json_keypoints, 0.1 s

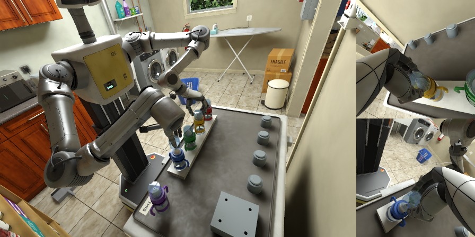R 538 -136 196, 0 0 -100, -55 84 0, 38, tips 14 25 134, 25 79 136, 6 79 135, -11 72 131. L 529 112 159, 2 1 -100, -84 -54 -2, 38, tips 14 -25 133, 25 -80 136, 6 -78 135, -12 -72 132. Base. Camera 853 -501 658, -48 64 -60, 86 49 -16
{"right": {"points": [538.2, -135.8, 316.5, 553.9, -160.7, 196.5, 521.9, -111.8, 196.4], "thumb": [14.3, 24.6, 133.6], "index": [25.3, 79.4, 135.5], "middle": [6.2, 79.2, 135.2], "ring": [-11.3, 72.3, 130.8]}, "left": {"points": [526.3, 111.4, 279.0, 504.8, 96.6, 158.3, 553.4, 128.1, 159.7], "thumb": [14.3, -24.5, 133.5], "index": [25.0, -79.6, 135.6], "middle": [5.9, -77.8, 135.2], "ring": [-11.7, -72.0, 131.6]}, "base": [0.0, 0.0, 0.000]}

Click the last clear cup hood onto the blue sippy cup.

{"right": {"points": [538.2, -135.6, 314.1, 549.9, -154.4, 194.2, 526.1, -118.1, 194.0], "thumb": [19.3, 66.6, 116.7], "index": [22.1, 49.8, 126.4], "middle": [6.2, 63.0, 130.0]}, "left": {"points": [526.1, 111.3, 279.4, 510.8, 100.5, 158.9, 547.1, 124.1, 159.9], "thumb": [19.3, -66.6, 116.5], "index": [22.1, -51.3, 127.1], "middle": [5.6, -62.8, 130.3]}}
